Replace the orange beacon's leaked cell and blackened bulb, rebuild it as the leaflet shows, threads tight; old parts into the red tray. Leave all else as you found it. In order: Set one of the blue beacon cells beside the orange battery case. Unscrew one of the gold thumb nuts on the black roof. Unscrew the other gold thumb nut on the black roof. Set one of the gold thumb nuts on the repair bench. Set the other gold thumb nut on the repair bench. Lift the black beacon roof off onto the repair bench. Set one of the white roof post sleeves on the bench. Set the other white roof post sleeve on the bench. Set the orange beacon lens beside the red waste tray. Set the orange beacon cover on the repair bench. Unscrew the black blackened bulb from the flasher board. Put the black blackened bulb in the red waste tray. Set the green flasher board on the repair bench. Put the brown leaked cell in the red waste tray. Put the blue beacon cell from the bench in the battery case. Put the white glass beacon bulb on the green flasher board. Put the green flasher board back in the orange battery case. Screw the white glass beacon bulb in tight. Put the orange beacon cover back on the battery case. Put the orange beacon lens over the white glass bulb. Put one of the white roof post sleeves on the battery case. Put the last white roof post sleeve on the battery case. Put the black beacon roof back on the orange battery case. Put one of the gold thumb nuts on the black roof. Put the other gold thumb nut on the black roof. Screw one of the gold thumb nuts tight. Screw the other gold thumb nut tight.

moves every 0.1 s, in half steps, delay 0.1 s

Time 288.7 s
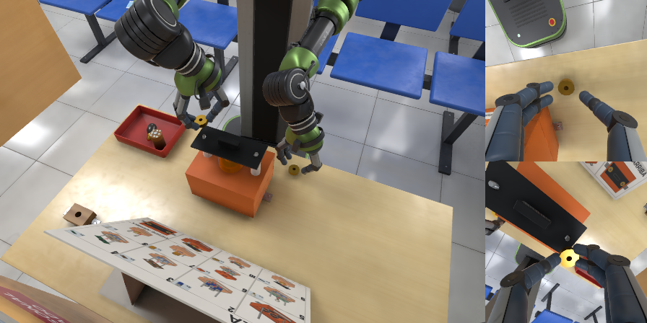C555 R477623356495600497410494457017t500485641i512518645m488519645e460570438 L533662358496600503579505439039t500529646i512473647m488473647e564575436

R503512486500486500500
Rt500529485m500471486
hold
hold
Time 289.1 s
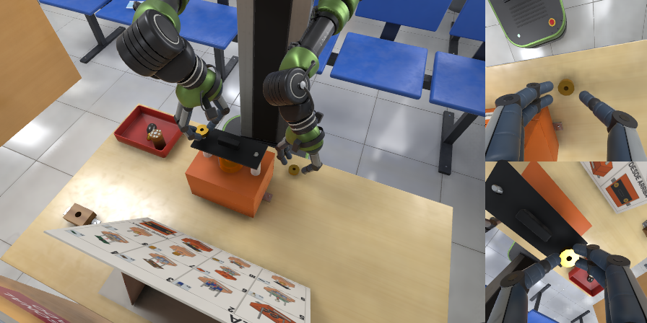C555 R477624355495600497411494454017t500484642i512518645m488519645e461569435 L533662358496600503579505439039t500529646i512473647m488473647e564575437

hold
hold
hold
L499522502
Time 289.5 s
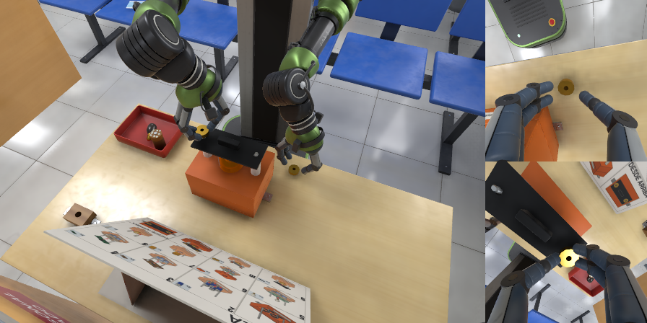C555 R477624355495600497411494454017t500484642i512518645m488519645e460569435 L533662358496600503579505439039t500529646i512473647m488473647e564575436

L499542502
L499544502
L500528500
hold
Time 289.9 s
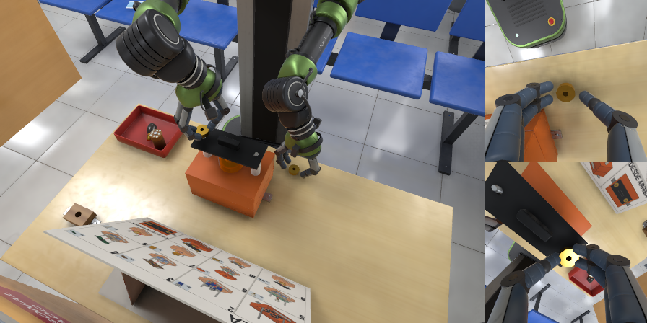C555 R477624355495600497411494454017t500484642i512518645m488519645e461569435 L533669358496600503579505438039t500529646i512473647m488473647e562575434

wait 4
L501502503
hold
hold
Lt500496500i500504500m500504500
Lt500495500i500510500m500505500
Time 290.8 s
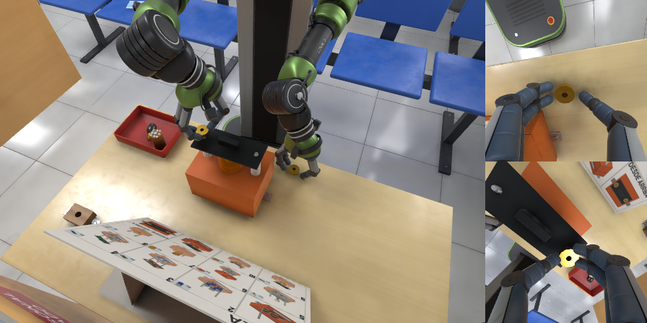C555 R477624355495600497411494454017t500484642i512518645m488519645e460569435 L533669358496600503579505438038t500528646i512473647m488473647e562575434

Lt500495500i500505500m500505500
L500502504t500495500i500505500m500505500
Lt500495500i500504500m500505500
Lt500495500m500505500
